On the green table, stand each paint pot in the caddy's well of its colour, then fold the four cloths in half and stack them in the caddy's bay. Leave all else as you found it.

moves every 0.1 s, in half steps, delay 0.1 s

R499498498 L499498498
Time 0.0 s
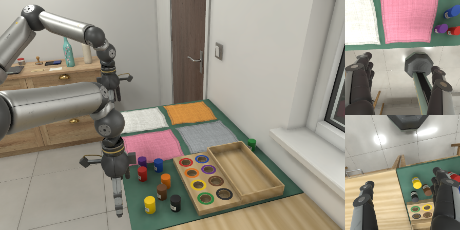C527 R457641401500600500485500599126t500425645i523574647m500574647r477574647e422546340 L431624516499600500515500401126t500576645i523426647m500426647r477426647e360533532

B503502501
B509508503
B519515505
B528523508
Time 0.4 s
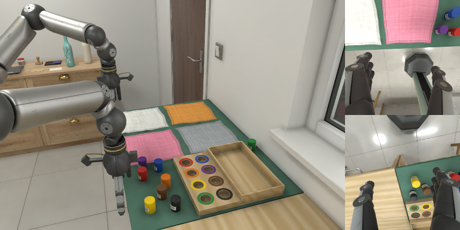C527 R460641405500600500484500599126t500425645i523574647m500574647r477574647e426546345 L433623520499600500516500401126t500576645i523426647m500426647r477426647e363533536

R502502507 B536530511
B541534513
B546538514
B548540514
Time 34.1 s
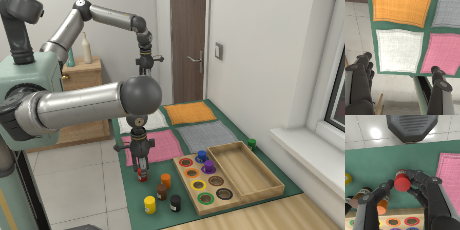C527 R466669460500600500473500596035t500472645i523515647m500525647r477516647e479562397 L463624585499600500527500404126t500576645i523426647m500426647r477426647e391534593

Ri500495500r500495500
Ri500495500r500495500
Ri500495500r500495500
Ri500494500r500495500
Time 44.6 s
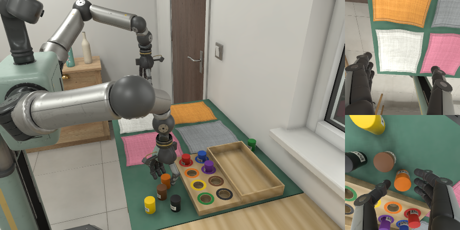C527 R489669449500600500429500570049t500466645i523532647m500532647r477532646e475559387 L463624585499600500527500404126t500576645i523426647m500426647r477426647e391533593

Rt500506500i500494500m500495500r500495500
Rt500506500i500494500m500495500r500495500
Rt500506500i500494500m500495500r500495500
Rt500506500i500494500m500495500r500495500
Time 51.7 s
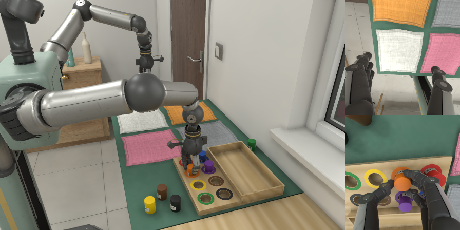C527 R515667461500600500473500596034t500474645i523511646m500526647r477508647e480563403 L463624585499600500527500404126t500576645i523426647m500426647r477426647e391533593

Rt500499500i500502500m500502500r500502500
Rt500495500i500506500m500505500r500506500
Rt500492500i500515500m500508500r500514500
Rt500490500i500522499m500509500r500517499
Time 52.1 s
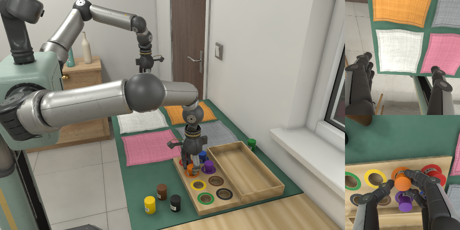C527 R515667461500600500473500596038t500472645i523514647m500528647r477511647e480563403 L463624585499600500527500404126t500576645i523426647m500426647r477426647e391533593

Rt500494500i500516500m500506500r500519499
Rt500497500i500507500m500502500r500512500
Rt500501500m500499500
Rm500498500
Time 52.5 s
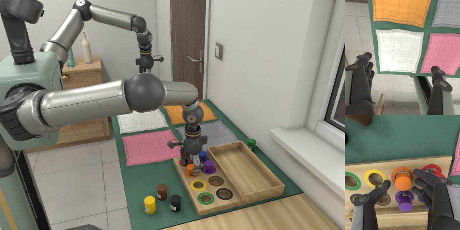C527 R515667461500600500473500596053t500465645i523532646m500536647r477531646e480563403 L463624585499600500527500404126t500576645i523426647m500426647r477426647e391533593

Rt500502500m500497500
R496500499m500497500
hold
hold
R499488498m500499500
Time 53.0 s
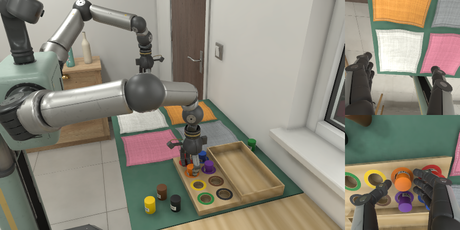C527 R515667461500600500473500596049t500466645i523532646m500532647r477532647e480563403 L463624585499600500527500404126t500576645i523426647m500426647r477426647e391533593

R499478498e497484505
R497466497
R492458492t500499500i500502500m500502500r500502500
R477460477500502500500t500497500i500503500m500503500r500503500
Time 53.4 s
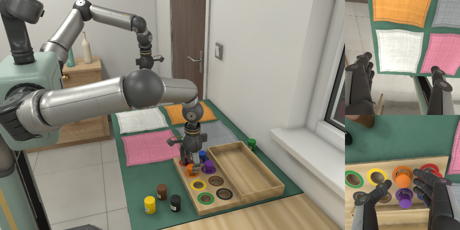C527 R515663461500600500473500596048t500466645i523532646m500532647r477532647e479560403 L463624585499600500527500404126t500576645i523426647m500426647r477426647e391533593

R460472462500504500500r500503500
R448482449500508500500
R439492440500512500500
R436496439500514500500i500501500e478496434
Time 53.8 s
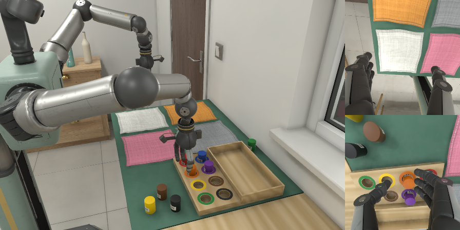C527 R505656452500600500478500597053t500464645i523534646m500534647r477534647e475556388 L463624585499600500527500404126t500576645i523426647m500426647r477426647e391533593

R437500442499516502500
R442502445499514502500
R447506451500512500500
R460512462
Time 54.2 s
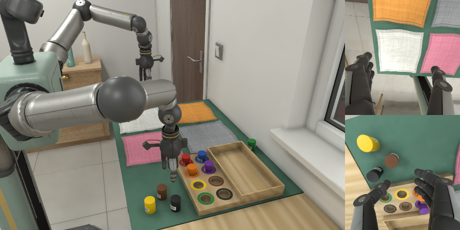C527 R494657441500600500487500599053t500464645i523535646m500535647r477534647e470557377 L463624585499600500527500404126t500576645i523426647m500426647r477426647e391533593

R472516474
R479516484
R487512488
R491506494
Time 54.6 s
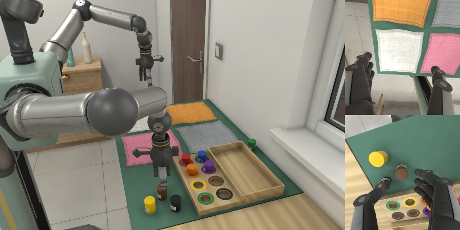C527 R487660435500600500490500600053t500464645i523535646m500535647r477534647e467560370 L463624585499600500527500404126t500576645i523426647m500426647r477426647e391533593

hold
hold
hold
hold
R498504499
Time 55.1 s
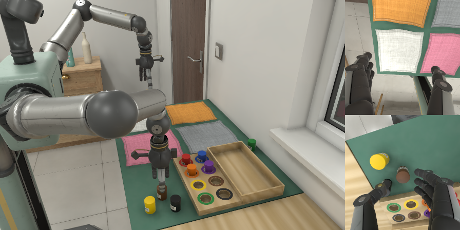C527 R486661435500600500490500600053t500464645i523535646m500535647r477534647e467560369 L463624585499600500527500404126t500576645i523426647m500426647r477426647e391533593

R498510499
R498516499
R498520501e507504512
R498522501
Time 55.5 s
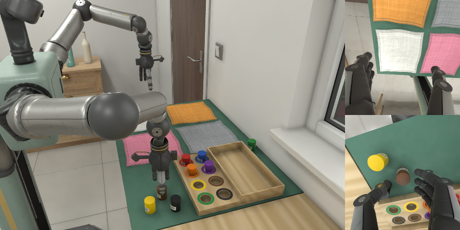C527 R486664435500600500490500600053t500464645i523535646m500535647r477534647e468561370 L463624585499600500527500404126t500576645i523426647m500426647r477426647e391533593

R498520499
R499518498
R498512499
R498506499
